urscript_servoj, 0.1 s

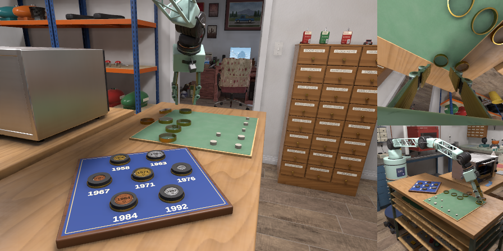R joints -1 80 26 13 50 151, 1284 87 934, 42 19 -89, -41 91 0, 66. Torso joints 219. Base. Camera 291 -255 1155, 90 29 -31, 32 -95 2
servoj([-0.0218, 1.3934, 0.4504, 0.2341, 0.8661, 2.6305])
rq_move(160)
set_torso([0.219])
set_base([0.000, 0.000, 0.0000])

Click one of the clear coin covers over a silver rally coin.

servoj([-0.0220, 1.3868, 0.4719, 0.2396, 0.8423, 2.6242])
